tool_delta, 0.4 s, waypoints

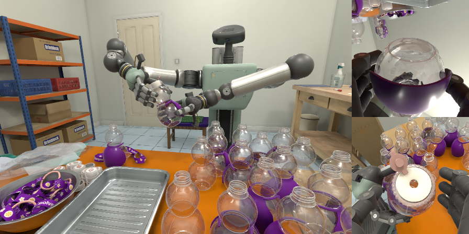R -58 78 640, 78 52 -35, -49 16 -86, 84, tips 0 -52 145, 23 49 146, 0 50 147, -23 50 146. L -25 148 641, -75 13 -64, 61 -22 -76, 87, tips 0 53 144, 23 -47 146, 0 -51 147, -23 -46 146. Camera 1061, -1 25 97, 100 2 0

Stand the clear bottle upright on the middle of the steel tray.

R500503502499499501490t500505500i500495500m500495500r500495500 L498495505499498491485t500473499i500519498m500518499r500518498
